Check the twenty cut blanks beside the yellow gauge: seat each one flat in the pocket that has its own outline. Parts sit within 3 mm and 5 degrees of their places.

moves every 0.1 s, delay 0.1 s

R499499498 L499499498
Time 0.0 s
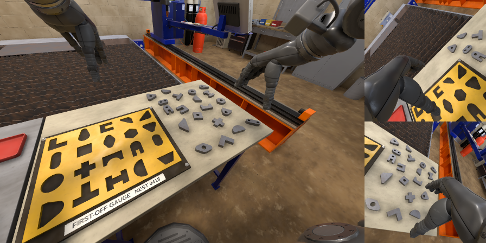C545 R551547326500600500470500596096t515488623i521606624m504606625r487607622l472604602e623516260 L447536333500600500529500404096t515512623i521394624m504394625r487393622l472396602e398520262 E483536

R499496498 L499496498
R500489497501500500500e500489496 L500489497501500500500e502492498
R500480497e500477493 L500480496e503483496
R500473496e498468492 L500473496e504477494
R500471497e497467493 L500471497e506476496
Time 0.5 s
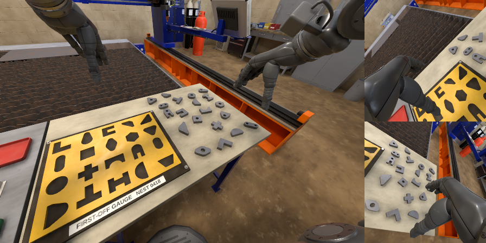C543 R550547329500600501470499595096t515488623i521606624m504606625r487607622l472604602e622517261 L446536335500600501530501404096t515512623i521394624m504394625r487393622l472396602e398522264 E483536

R499473499e497469494 L499473499e506476496
R498477500e498472496 L499477500e504478496
R499478500e498473496 L498479500e504479496
R499478500e499474496 L499479500e503479496
R499479500e499474497 L499480500e503479496
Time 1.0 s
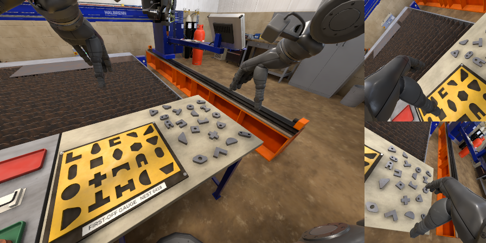C540 R548548336500600500470500595096t515488623i521606624m504606625r487607622l472604602e618514265 L444536342500600501530501404096t515512623i521394624m504394625r487393622l472396602e398523269 E483536

R499479500e499474498 L499480500e503479496
R499479500e499474498 L498480500e503479497
R498482500e499475499 L498482500e502480497
R498488500e500480500 L498489500e500485498
hold
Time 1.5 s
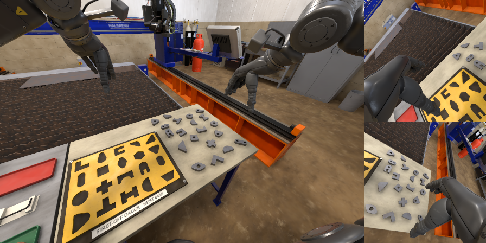C538 R546551341500600500470500595096t515488623i521606624m504606625r487607622l472604602e616513269 L442539347500600501530501405096t515512623i521394624m504394625r487393622l472396602e398525272 E483536

R499499500 L498500500
R499500500499500500500
L499498499500500500500
hold
hold
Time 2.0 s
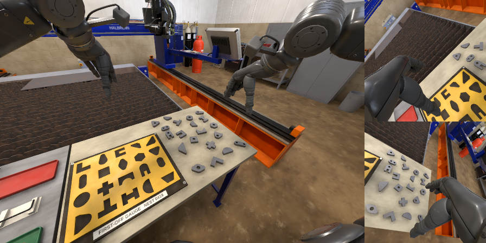C538 R546552342500600499470500595096t515488623i521606624m504606625r487607622l472604602e615512270 L441541348500600500530501405096t515512623i521394624m504394625r487393622l472396602e398525272 E483536

hold
L499498499i501500500r500513502l500503502
Li502500500m501500500r500546492l502524507
Li502500500m502500500r502561468l506556494
Lr503549450l507561465
Lr502521455l505538454
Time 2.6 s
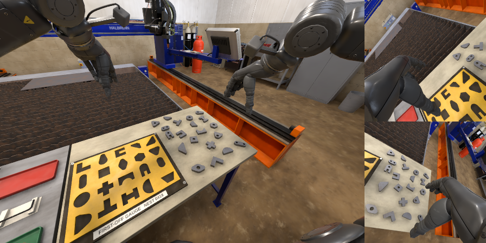C538 R546552342500600500470500595096t515488623i521606624m504606625r487607622l472604602e615512270 L441541348500600500530501405096t515512623i523395624m505394625r488450602l476439605e398525272 E483536

Lr501504476l501509465
Ll500499488
Lr500500497l501500497
L500499499500500499500l501500498
L502500499500500498500
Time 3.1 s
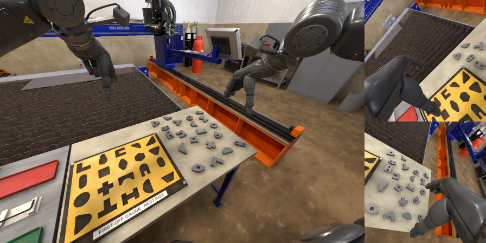C538 R546552342500600500470500595096t515488623i521606624m504606625r487607622l472604602e615512270 L441541348500600500530501405096t515512623i523394624m506394625r490460567l479462562e398525272 E483536

L505502499499499495500
L508503500499498492500l500500499e500500500
L511504500499497489500e499501500
L515505500499497486500e498503500
L519506500498496482500e498505501
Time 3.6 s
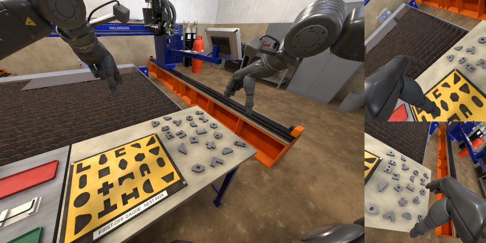C538 R546552342500600500470500595096t515488623i521606624m504606625r487607622l472604602e615513270 L447543349513599499532495406096t515512623i523394624m506394625r490460566l479461560e398525273 E483536

L522506500497494479500e498506502
L525504500496493476500e498506502
L528503499494491473500e498506502
L529501498491490471500e498507502
L531497498489488468500e498507502
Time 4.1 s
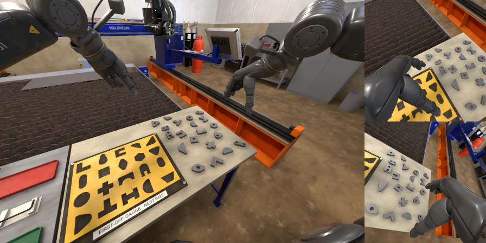C538 R546552342500600500470500595096t515488623i521606624m504606625r487607622l472604602e615512270 L462545349552585496537473411096t515512623i523394624m506394625r490460566l479461560e397528273 E483536

L531494499487486465500e497509502
L530491499483485463500e497510502
L528486500480483461500e496512502
L525482502476482460500e497510502
L520479503472481459500e496510501
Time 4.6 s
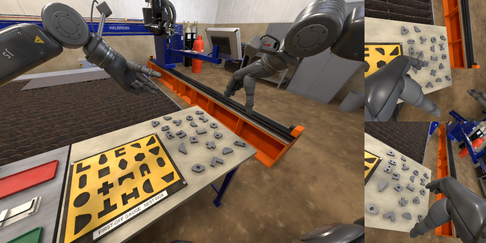C538 R546552342500600500470500595096t515488623i521606624m504606625r487607622l472604602e615513270 L480539349594534499526427436096t515512623i523394624m506394625r490460566l479461560e396533275 E483536

L515477506468481458500e496511501
L509475510464481456500e496514502
L503476514460481455500e497514503
L497478518456482455500e497514502
L491482521453484455500e498514503
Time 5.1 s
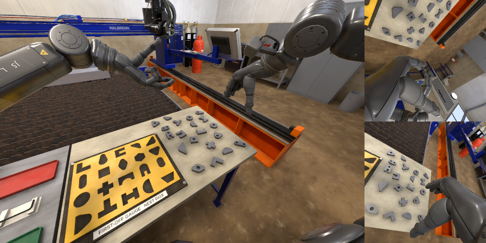C538 R546552342500600500470500595096t515488623i521606624m504606625r487607622l472604602e615512270 L486524356588468534468405495096t515512623i523394624m506394625r490460566l479461560e394538276 E483536

L485486524451485454500e497515502
Re500499499 L479492527448486452500e496515501
L475499528447488452500
L473506528446490451500
L472512528446491451500
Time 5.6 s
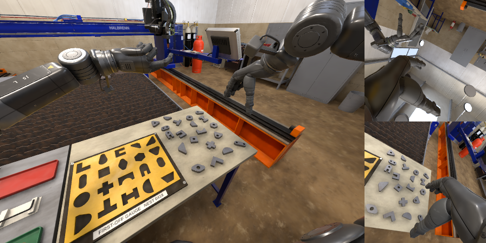C538 R546552342500600500470500595096t515488623i521606624m504606625r487607622l472604602e615512270 L475520372542471586409482538096t515512623i523394624m506394625r490460566l479461560e393545276 E483536

L472519527446492450500
L474525524448493449500
L475532522448492448500
L473536521450489449500
R499498498 L467540519457484458500
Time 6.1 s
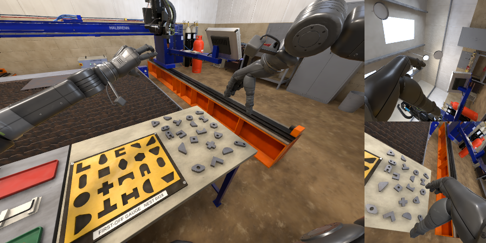C538 R546552342500600500470500595096t515488623i521606624m504606625r487607622l472604602e615512270 L461536386530533590441580490096t515512623i523394624m506394625r490460566l479461560e392552276 E483536

L460541515466479472500e495517496
L454539509473478487500e494516495
L452538502477479496500e494515495
L453540496478482501500e493514493
L457540490478484502500e494512494
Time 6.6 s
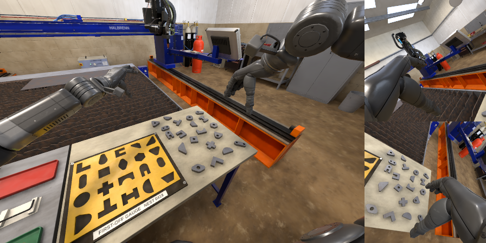C538 R546552342500600500470500595096t515488623i521606624m504606625r487607622l472604602e615512270 L439559391518569570486572432096t515512623i523394624m506394625r490460566l479461560e389560275 E483536

L462539485478487503500e494508494
L466538481478489503500e494508493
L471534478479492502500e495509494
L475532475479494502500e495509493
L479528474480496502500e497507496
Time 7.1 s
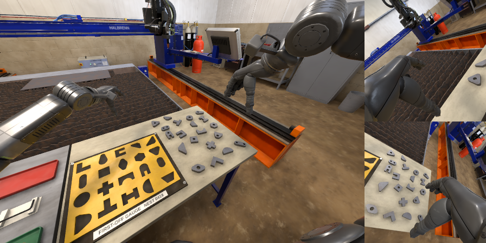C538 R546552342500600500470500595096t515488623i521606624m504606625r487607622l472604602e615512270 L420580382503591541500541409096t515512623i523394624m506394625r490460566l479461560e386566271 E483536

L484524474482497501500e496506494
L486521475484498501500e496506494
L488518476486498501500e497505496
L491514479488499501500e498504497
L493511482489500500500e499503498
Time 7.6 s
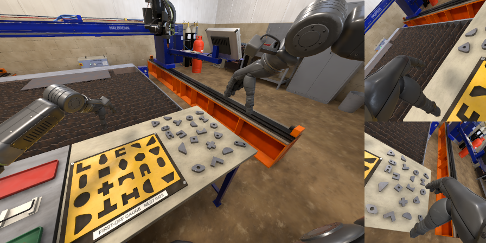C538 R546552342500600500470500595096t515488623i521606624m504606625r487607622l472604602e615512270 L412592368500599513504513401096t515512623i523394624m506394625r490460566l479461560e384569268 E483536

L494509485491500500500e499502498
L495505489494500500500e499501499
L497503492496500500500
hold
L499499498
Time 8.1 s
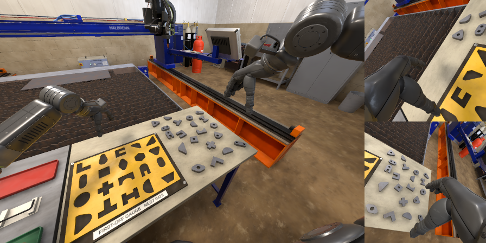C538 R546552342500600499470500595096t515488623i521606624m504606625r487607622l472604602e615512270 L410596362500600500504500400096t515512623i523394624m506394625r490460566l479461560e383570267 E483536

hold
hold
L500499499
hold
hold
hold
L500498498
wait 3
R506506497 L499506499t500495501i500508501m500505500
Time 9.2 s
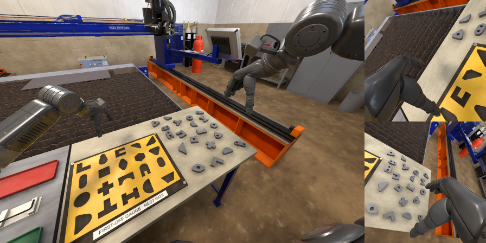C538 R546552342500600500470500595096t515488623i521606624m504606625r487607622l472604602e615512270 L410596361500600500504500400096t515512623i523394624m506394625r490460566l479461560e383570267 E483536

R514513496 L499514499t500490501i500514501m500511500
R522523494 L500524499t500489501i501514501m500512500
R526531493 L501530499t500487500i501511500m500512500
R524533493 L501533499t500488500i500504500m500512500
R520530494 L500531499t500495500i500504500m500505500
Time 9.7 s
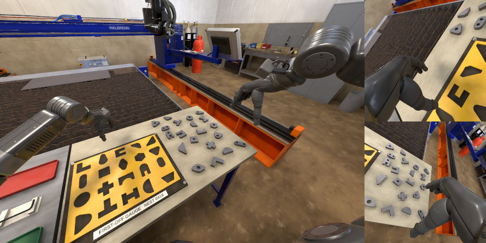C538 R556563340499600500470500595096t515488623i521606624m504606625r487607622l472604602e623525268 L410607361500600500504500400072t515497624i524412626m506409625r490460566l479461560e383575266 E483536

R517528495e514540496 L499528499t500495500i500504500m500505500
R516528495e508515483 L499524499t500493500i500503500r500500499l500499499
R517530495e504492471 L499521499t500499500i500501500m500502500r500499500
R518531493 L499518499t500495500i500503500m500503500
R518531494 L499511499t500501500i500501500m500501500
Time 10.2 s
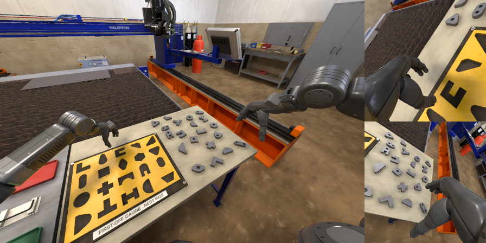C538 R565579338500600500470500595096t515488623i521606624m504606625r487607622l472604602e630538262 L410621361500600500504500400060t515490624i524415626m506415625r490460566l478461559e383581264 E483536

R517529495 L500504499
R511519497 Li500499500
R504507498
hold
hold
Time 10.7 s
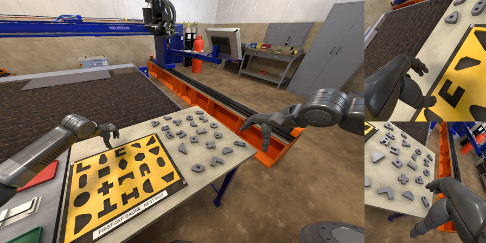C538 R571589336500600500470500595096t515488623i521606624m504606625r487607622l472604602e629534254 L410623361500600500504500400059t515490624i524416626m506416625r490459566l478461559e383583263 E483536

hold
hold
L499499500
R498498499
L499499500
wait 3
B502495494
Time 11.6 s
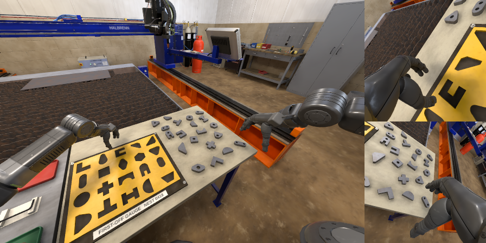C538 R571589336500600500470500595096t515488623i521606624m504606625r487607622l472604602e630534254 L410622361500600500504500400059t515490624i524416626m506416625r490459566l478461559e383583263 E483536

B505485481
B509474467
L504500502499501501500 B512463454
L505499503 B514455444
B515448435
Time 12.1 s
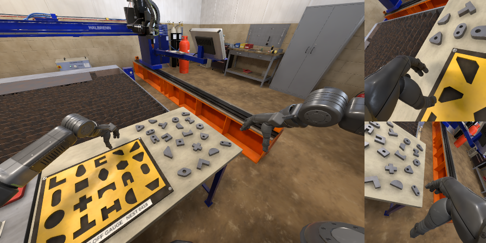C538 R571588336500600500470500595096t515488623i521606624m504606625r487607622l472604602e628534255 L411623362500600500503500400059t515490624i524416626m506416625r490459566l478461559e382583260 E483536

B516443430
B517441428
B517442427
B516444430
B514449437
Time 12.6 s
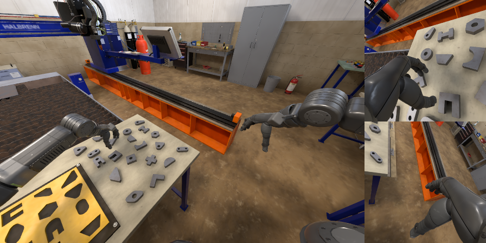C538 R571589336500600499470501595096t515488623i521606624m504606625r487607622l472604602e626534255 L410623361500600499503499400059t515490624i524416626m506416625r490459566l478460559e380583258 E483536

B513456445
B511467457
B508477470
B504487484
L497500498
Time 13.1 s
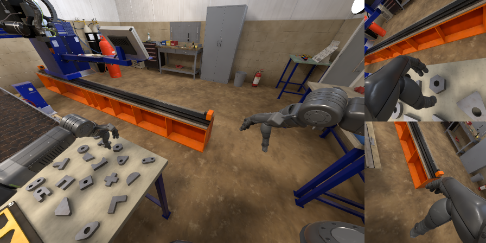C538 R570589335500600500470500595096t515488623i521606624m504606625r487607622l472604602e627534253 L409622361500600499503499400059t515490624i524416626m506416625r490459566l478460559e381583261 E482536

hold
hold
hold
hold
hold
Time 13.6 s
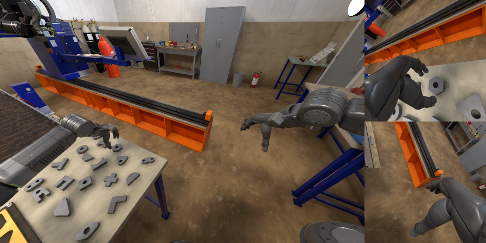C538 R571589336500600500470500595096t515488623i521606624m504606625r487607622l472604602e630534254 L410623362500600500503500400059t515490624i524416626m506416625r490459566l478460559e384583264 E483536

hold
hold
E502501
E518505
E548512
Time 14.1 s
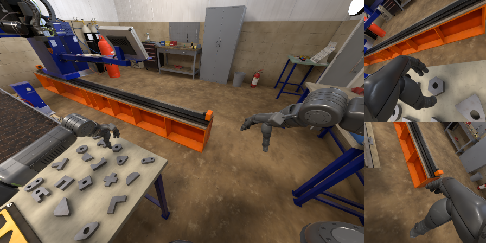C538 R571588336500600500471500596096t515488623i521606624m504606625r487607622l472604602e630534253 L411622362500600500502500400059t515490624i524416626m506416625r490459566l478460559e384583264 E483536

E581519
E604525
E611527
E599525
E570517
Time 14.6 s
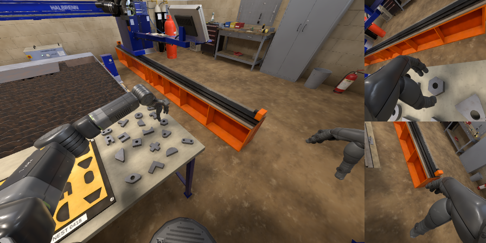C545 R611586293500600500516500599096t515488623i521606624m504606625r487607622l472604602e627532193 L479620389500600500457500410059t515490624i524416626m506416625r490459566l478460559e412580313 E509542

hold
hold
hold
hold
hold
hold
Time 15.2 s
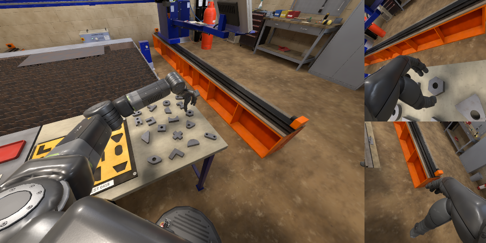C547 R621585272500600500534500594096t515488623i521606624m504606625r487607622l472604602e618531171 L509619390500600500441500419059t515490624i524416626m506416625r490459566l478460559e429580328 E520545

L500501500
L501508501
L502515501
L502516501
L501511501
hold
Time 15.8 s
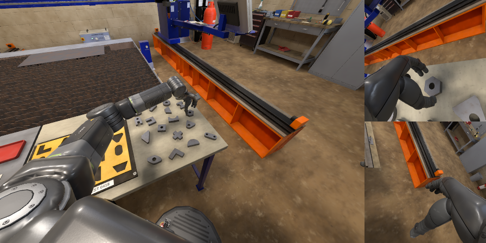C547 R621585272500600500534500594096t515488623i521606624m504606625r487607622l472604602e618531171 L510625390500600500441500419059t515490624i524416626m506416625r490459566l478460559e430582328 E520545

L499501500
hold
hold
L498508500
L498515501501501500500
L498516501
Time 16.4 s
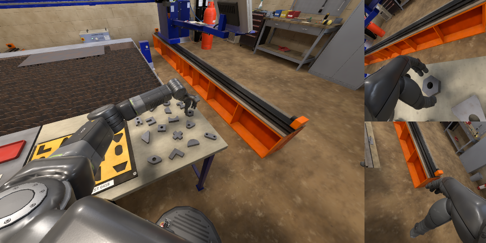C547 R621585272500600500534500594096t515488623i521606624m504606625r487607622l472604602e618531171 L510628390500600500441500419059t515490624i524416626m506416625r490459566l478460559e430583328 E520545

L499511501
L499508500
L499506499
L499506499
Lt500501500m501499500
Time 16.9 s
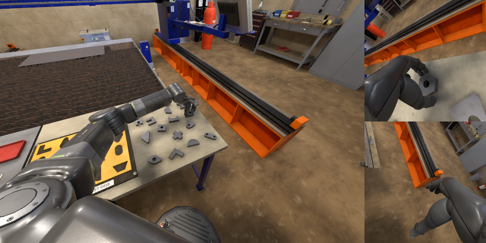C547 R621585272500600500534500594096t515488623i521606624m504606625r487607622l472604602e618531171 L510632391500600501441501419059t515490624i524416626m506416625r490459566l478460559e430585327 E520545

hold
hold
L498500499t500495500i500505500m500505500
L498496499
L499495500t500495500
Lt500496500i500505500m500505500
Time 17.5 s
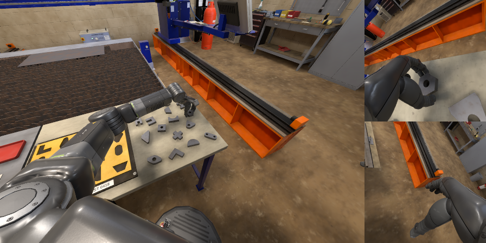C547 R621585272500600500534500594096t515488623i521606624m504606625r487607622l472604602e618531171 L510631391500600501441500419051t515486624i524421626m506420625r490459566l478460559e430585327 E520545

Lt500496500i500505500m500505500
Lt500496500i500505500m500505500
Lt500497500i500501500m500501500
Lt501491499i500503499m500503499r500500498l501500499
Lt501484498i499506499m500505499r500500497l501500497
Lt501484497i499507499m500506498
Lt501483497i499509499m499508498r500500497
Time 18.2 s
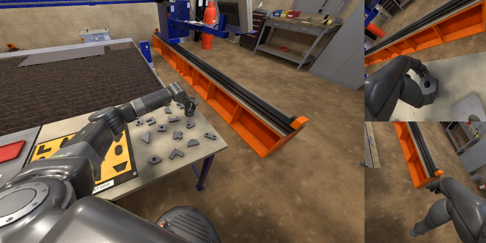C547 R621585272500600500534500594096t515488623i521606624m504606625r487607622l472604602e618531171 L510631391500600501441500419044t515483624i524424625m507424625r490459564l479460557e430585327 E520545

Lm499509498r500500497l500500498
Ll500500498
L499498500r500500497l500499498
L499494500
L498488500r500499497l500499498
L495481498499501499500
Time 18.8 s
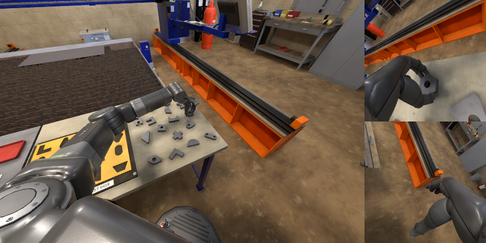C547 R621585272500600500534500594096t515488623i521606624m504606625r487607622l472604602e618531171 L510630391499600501441500419044t515483624i524424626m506424625r490460560l479460554e430585327 E520545

L490476495499502500500
L480476491500504500500m500508498r500499498l500499498
L469479486500505500500e467489493
L458487481500505500500e456490486
L453493478500506500500r499499499
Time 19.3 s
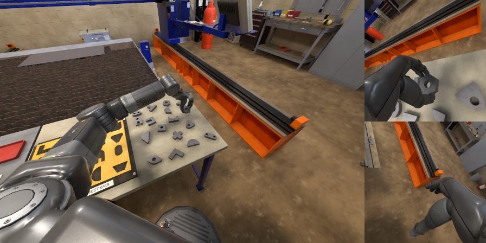C547 R621585272500600500534500594096t515488623i521606624m504606625r487607622l472604602e617531170 L502620387500600500437500422044t515483624i524424626m506424625r490458557l478458551e421580326 E520545

L450497476499506500500
L450498476499505500500
L451499476499505499500
L451499476499506500500
L450499477499506500500
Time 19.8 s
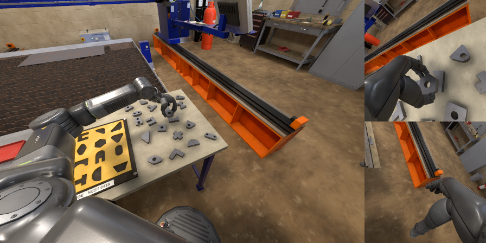C547 R621585272500600500534500594096t515488623i521606624m504606625r487607622l472604602e618531171 L478619375500600500430500429044t515483624i524424626m506424625r489457556l478458551e397576313 E520545

L451499477500505500500
L451500477500505500500
L451499477499505500500
L451499477499505500500
L451499477499505500500
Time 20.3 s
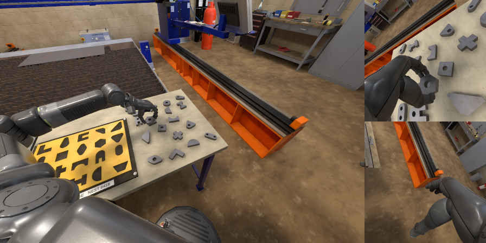C547 R621585272500600500534500594096t515488623i521606624m504606625r487607622l472604602e618531171 L452619363500600501423500436044t515483624i524424626m506424625r489457556l478458551e378565294 E520545

L451500477500506500500
L452499478500506500500
L452499478499505500500e491475467
L452499478499505500500
L451499477500506500500
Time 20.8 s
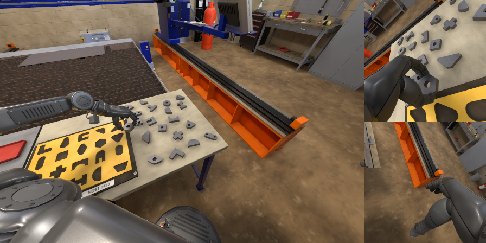C547 R621585272500600500534500594096t515488623i521606624m504606625r487607622l472604602e618531171 L427619351500600500417500444044t515483624i524424626m506424625r489457556l478458551e370548275 E520545

R501500501 L453500477500506500500
L458501480499505500500
L463503483499505501500
L470506487500505501500
L476508489500505500500t500484497
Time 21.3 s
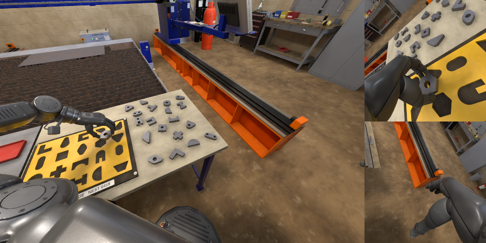C547 R621585272500600500534500594096t515488623i521606624m504606625r487607622l472604602e619531171 L404620340500600500412500452044t515483624i524424626m506424625r489457556l478458551e368542262 E520545

L483510492499504500500
L490510496499503501500
L496510498499502501500
L498508499
L500504500500501500500
